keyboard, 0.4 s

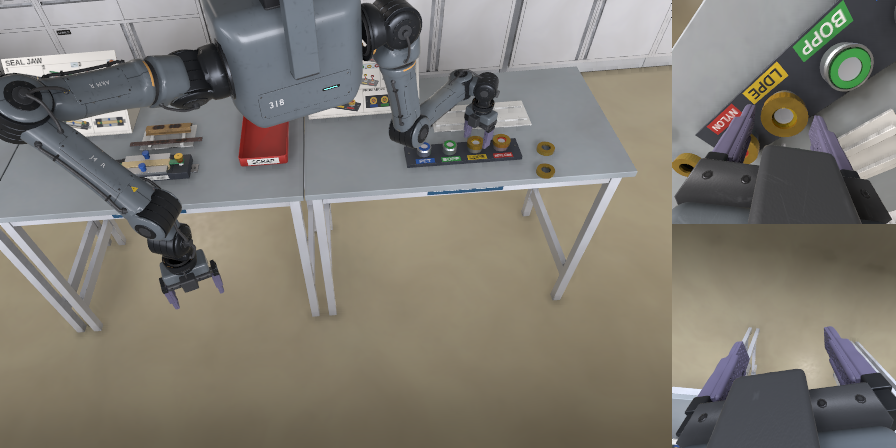R -385 1007 642, 0 100 0, -93 0 -37, 94. L 400 1204 1347, 1 100 0, -66 1 75, 68. Base. Camera 1265, -5 77 64, 100 6 0

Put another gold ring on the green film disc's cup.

L> d65 r27 s2 q44 l1
